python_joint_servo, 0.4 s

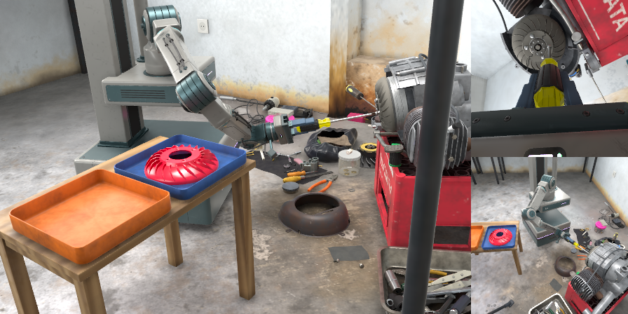R joints 58 108 36 111 -65 -82 73, 564 -10 337, 97 13 18, 9 55 -83, 31. Torso joints 125. Base. Camera 746 -1589 952, -25 87 -42, 97 25 -6
arm.servo_j([1.009, 1.879, 0.629, 1.934, -1.137, -1.426, 1.279])
arm.gripper.move(0.031)
torso.move(0.125)
base.move(0.000, 0.000, 0.000)

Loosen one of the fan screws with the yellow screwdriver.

arm.servo_j([0.872, 1.791, 0.544, 1.930, -1.037, -1.568, 0.479])
arm.gripper.move(0.021)
